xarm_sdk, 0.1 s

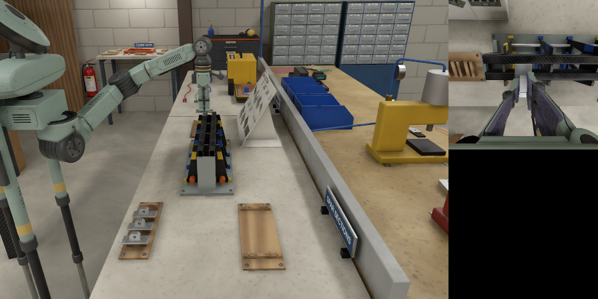R 711 288 215, 0 -1 -100, 0 -100 1, 11. Base. Camera 784 -1103 643, 1 91 -41, 100 -1 -1
arm.set_servo_cartesian([710.6, 288.0, 215.3, 179.1, 0.0, 0.3])
arm.set_gripper_position(77)
base.move(0.0, 0.0, 0.0)

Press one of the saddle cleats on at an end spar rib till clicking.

arm.set_servo_cartesian([724.6, 321.3, 212.3, 179.7, -0.3, 0.2])
arm.set_gripper_position(0)
base.move(0.2, -0.2, 0.0)
